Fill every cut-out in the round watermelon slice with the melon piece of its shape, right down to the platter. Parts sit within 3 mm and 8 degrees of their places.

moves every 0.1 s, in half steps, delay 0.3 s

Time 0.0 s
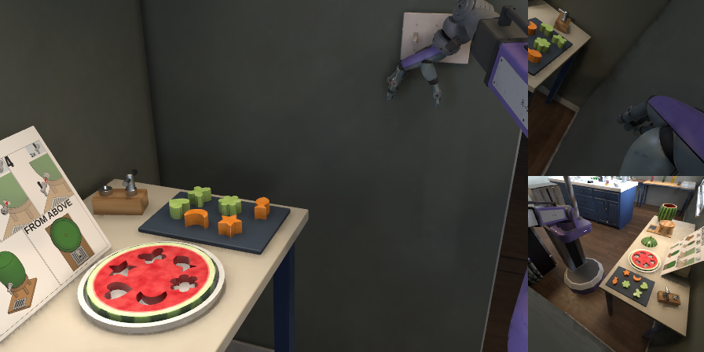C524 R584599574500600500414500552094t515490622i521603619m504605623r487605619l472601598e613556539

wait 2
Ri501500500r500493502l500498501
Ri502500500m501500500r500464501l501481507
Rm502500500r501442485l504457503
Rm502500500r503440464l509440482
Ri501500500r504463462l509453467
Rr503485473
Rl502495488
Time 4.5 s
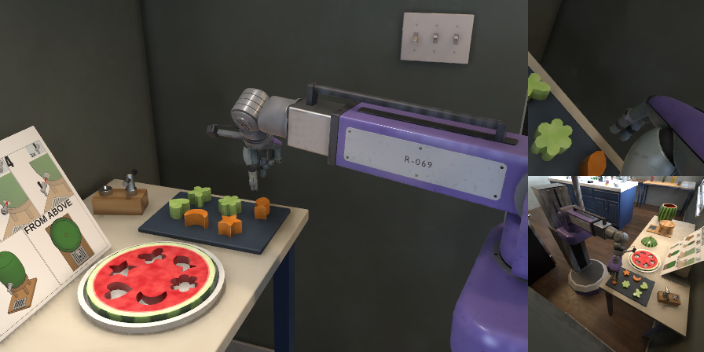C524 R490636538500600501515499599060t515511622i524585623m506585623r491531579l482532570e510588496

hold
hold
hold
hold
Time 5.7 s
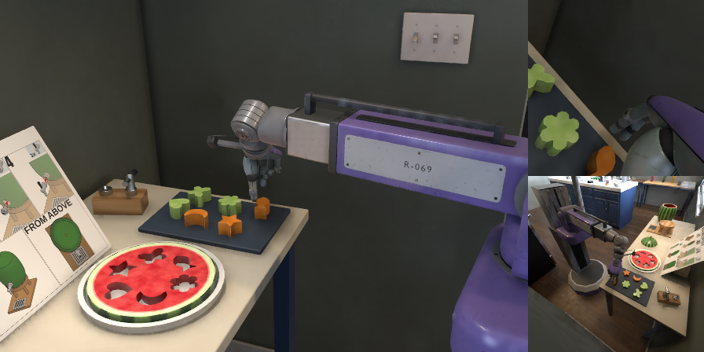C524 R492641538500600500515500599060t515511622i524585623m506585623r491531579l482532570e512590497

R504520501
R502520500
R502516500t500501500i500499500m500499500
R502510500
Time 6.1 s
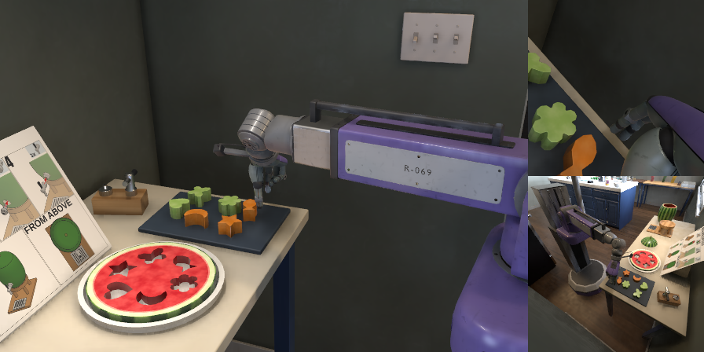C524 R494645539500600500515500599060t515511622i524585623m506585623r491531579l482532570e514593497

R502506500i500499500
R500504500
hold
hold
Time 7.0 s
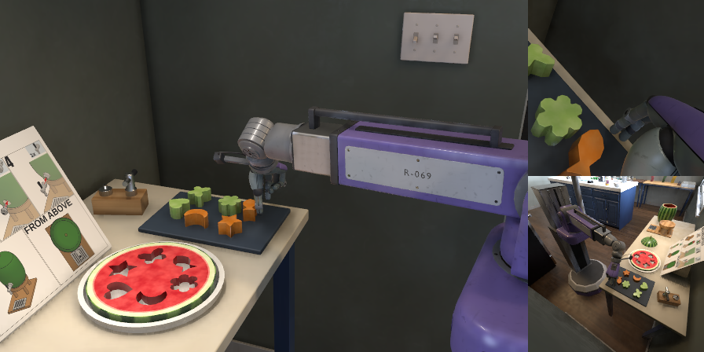C524 R493649539500600501515500599055t515513622i524582623m506582623r491531579l482532570e514597497

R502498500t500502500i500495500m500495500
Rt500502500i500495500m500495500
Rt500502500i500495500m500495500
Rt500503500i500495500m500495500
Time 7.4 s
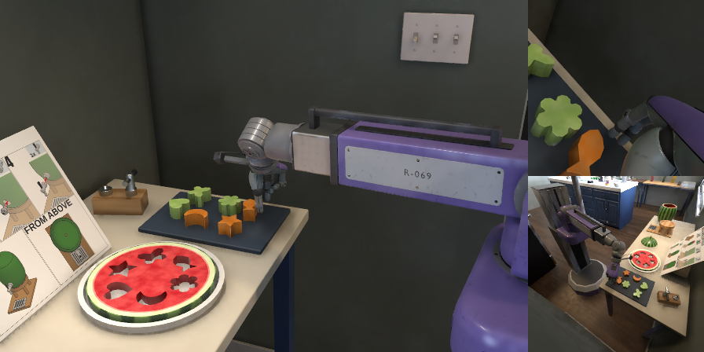C524 R493649539500600501515500599044t515517622i524575623m506575623r491531579l482532570e514597497

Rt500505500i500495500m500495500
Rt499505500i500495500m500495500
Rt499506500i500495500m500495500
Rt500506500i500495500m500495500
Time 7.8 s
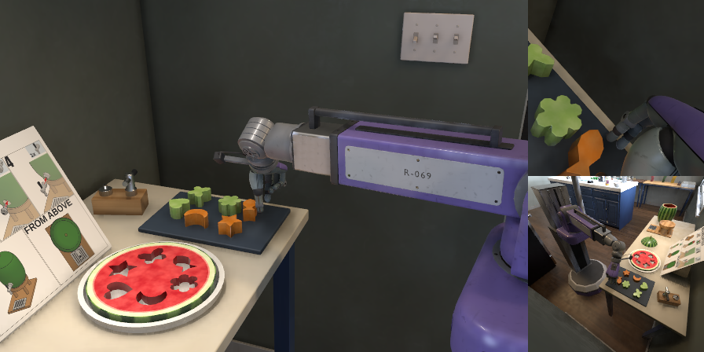C524 R493649539500600501515500599034t516520622i524569623m506569623r491531579l482532570e514597497

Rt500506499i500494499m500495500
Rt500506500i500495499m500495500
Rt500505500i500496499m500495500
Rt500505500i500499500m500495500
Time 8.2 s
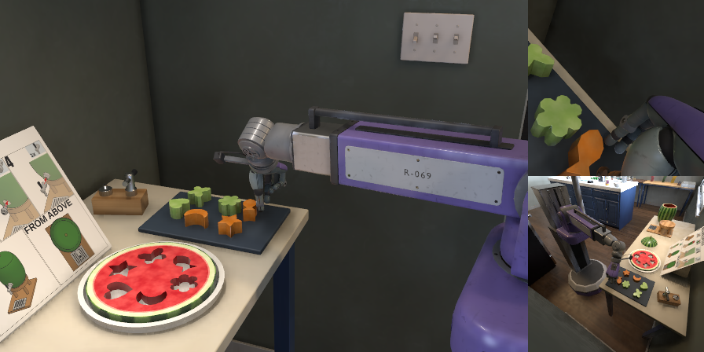C524 R493649539500600501515500599021t515527622i524562623m506562623r491531579l482532570e514597497

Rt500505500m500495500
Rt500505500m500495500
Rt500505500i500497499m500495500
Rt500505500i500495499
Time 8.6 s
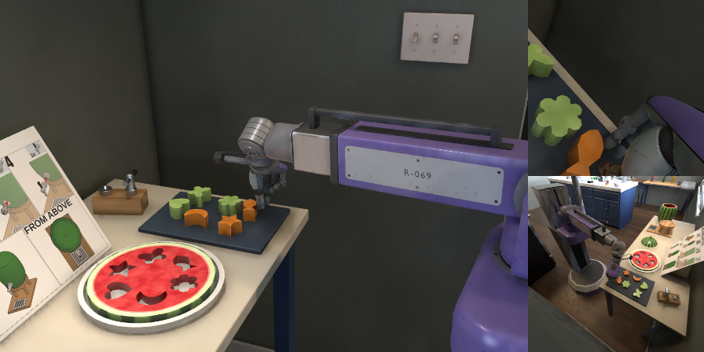C524 R493649539500600501515500599010t515533622i524559622m506556623r491531579l482532570e514597497

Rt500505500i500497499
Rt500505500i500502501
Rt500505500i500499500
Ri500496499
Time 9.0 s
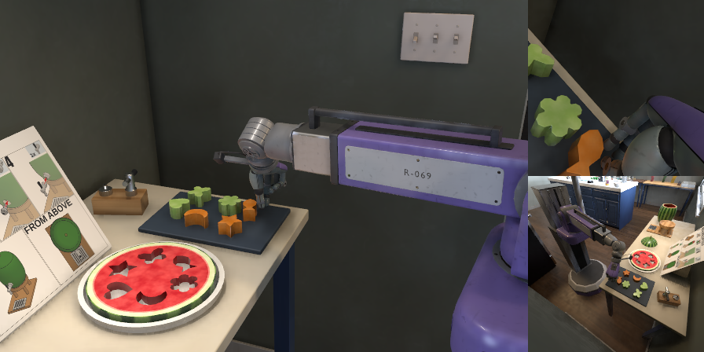C524 R493649539500600501515500599000t515539622i524555621m506551623r491531579l482532570e514597497

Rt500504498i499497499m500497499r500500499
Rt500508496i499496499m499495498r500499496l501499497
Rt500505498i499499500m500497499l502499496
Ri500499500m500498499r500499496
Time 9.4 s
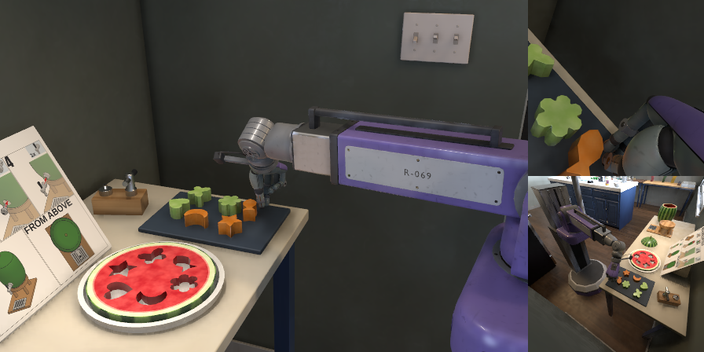C524 R493649539500600501515500599000t515543622i524554621m507552623r491531578l482532570e514597497

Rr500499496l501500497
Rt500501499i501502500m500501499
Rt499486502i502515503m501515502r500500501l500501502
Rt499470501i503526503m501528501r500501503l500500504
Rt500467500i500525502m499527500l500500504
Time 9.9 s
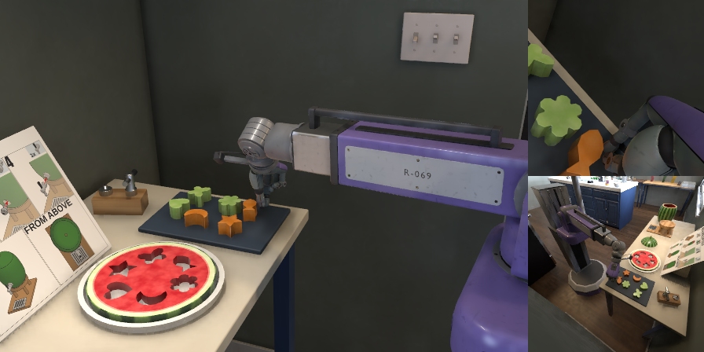C524 R493649539500600501515500599000t515543622i523553621m507552623r492530574l483531565e514597497

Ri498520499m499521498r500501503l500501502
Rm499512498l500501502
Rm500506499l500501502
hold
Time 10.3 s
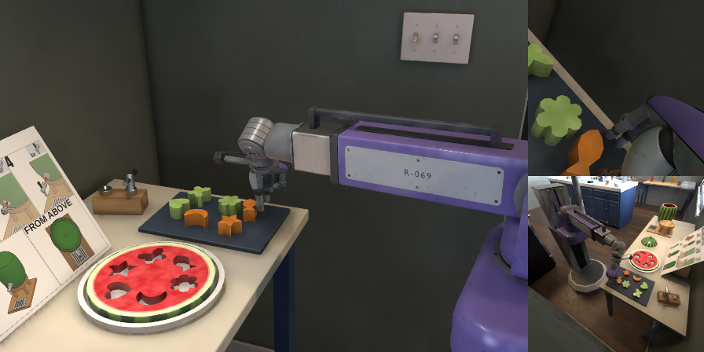C524 R493649539500600501515500599051t515514623i525580624m507579624r492531576l482531568e514597497

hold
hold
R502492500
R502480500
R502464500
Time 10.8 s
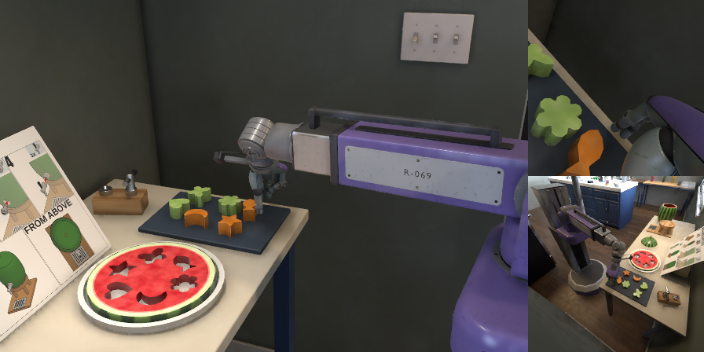C524 R493649539500600501515500599065t515508622i524588623m506588623r492531578l482532570e514597497

R502446500
R502438499
R500442498
R500460500
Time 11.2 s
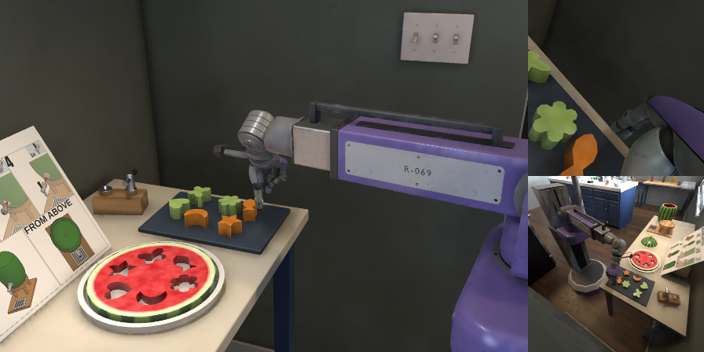C524 R494642539500600501515500599065t515508622i524588623m506588623r492531578l482532570e514591497

hold
R502494500
hold
hold
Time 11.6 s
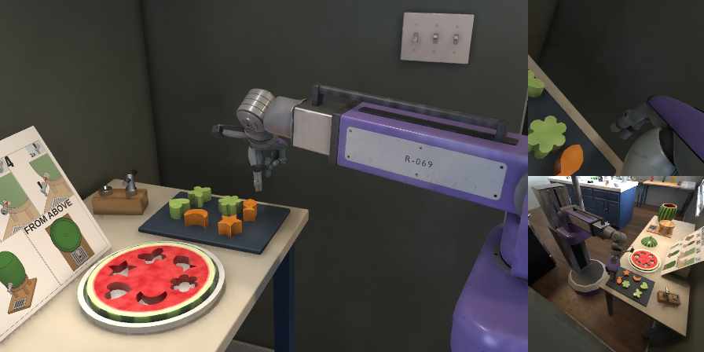C524 R493634539500600500515500599065t515508622i524588623m506588623r492531578l482532570e514585497

R490508498500494500500t500502500i500502500m500498500
R477520494500488500500i500498500m500497500
R467532490498486500500t500502500i500498500
R467540490498486500500t500500499m500499500
R477534492500490500500t500505500m500498500r500500498l501500500
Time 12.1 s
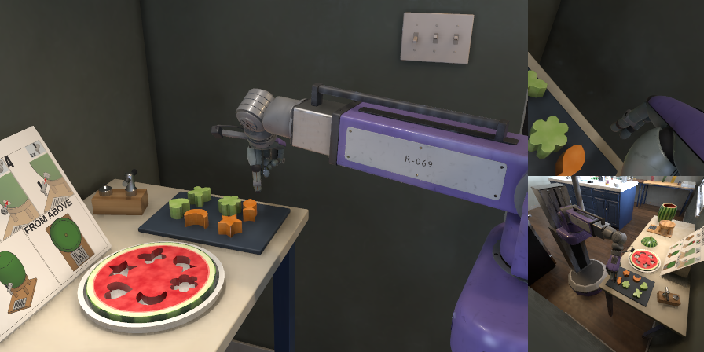C524 R491635538500600500511500599064t515509622i524588623m506586623r492531578l482532570e513586496

R491524496t500499500m500499500r500500499l500500501
Rt500500501i500499500m500499500
R502502500500498502500t500505500i500496500m500497500r500499497l500500498
Rt500500499i501500500m499500500r499500500l500501501
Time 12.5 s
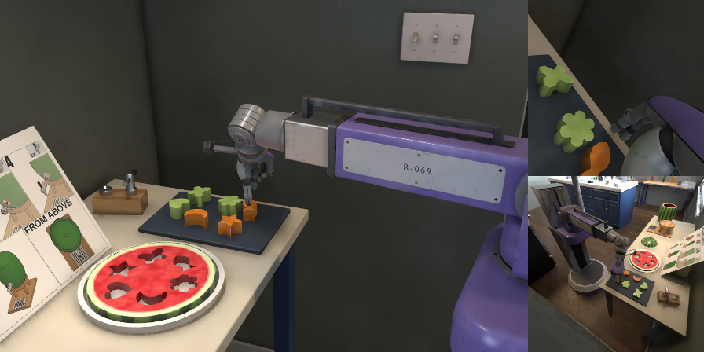C524 R486642537501600500504500600059t515512622i524586623m506584623r492531578l482532570e510592495

R502500500500500500500t500499500i500501500m500501500
Ri500501500m500502500r500500501
R502498500
R502502500
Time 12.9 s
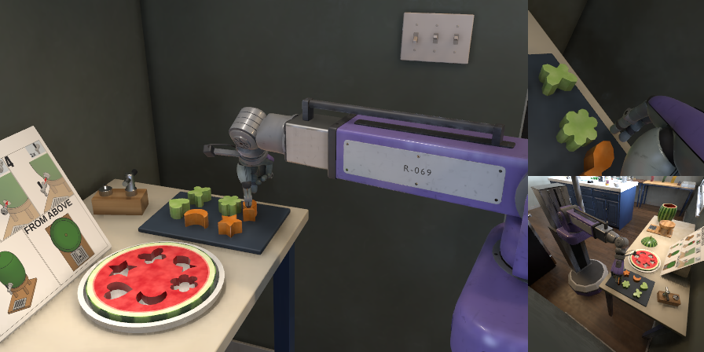C524 R486643537500600500504500600058t515512622i524585623m506584623r491531578l481532570e510592495

R502512500l501500500
R502522500
R502524500
R502520500t500502500i500501500
R500512500t500507499i500498500m500497500r500500498l501500499
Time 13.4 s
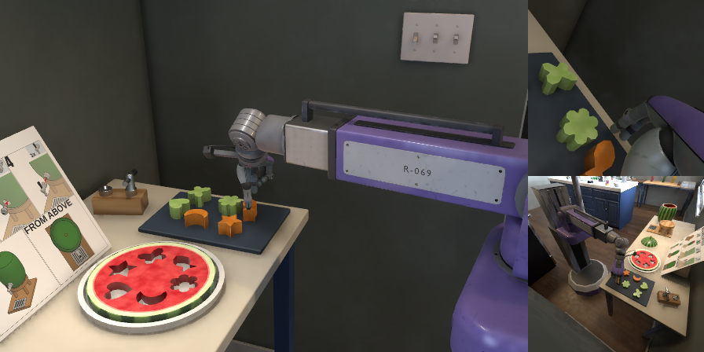C524 R486645537500600500504500600060t515510622i524585623m506584623r491531578l482532570e510594495

Rt500501500i500499500m500499500r500500499l500500501
R502502500t500501500m500499500l500500501
Rt500504500i500498500m500498500r500499497l501500498
Rt500501500m500497500r499500500l501500500
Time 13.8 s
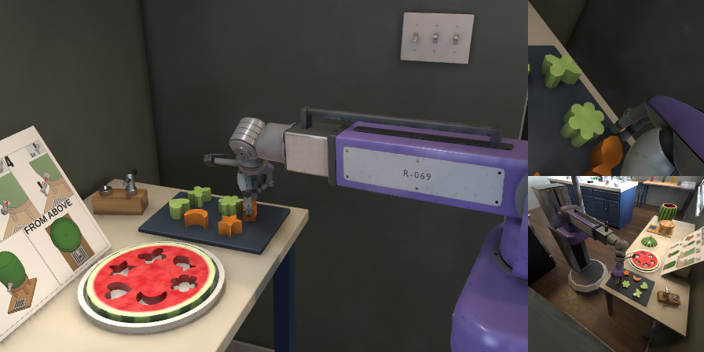C524 R486648537500600500504500600055t515514622i524584623m506583623r491531578l482532570e510597495

Rt500502500i500496500m500495500r500500501
Rt500501500i500496500m500495500
Rt500502500i500496500m500495500
Ri500496500m500495500
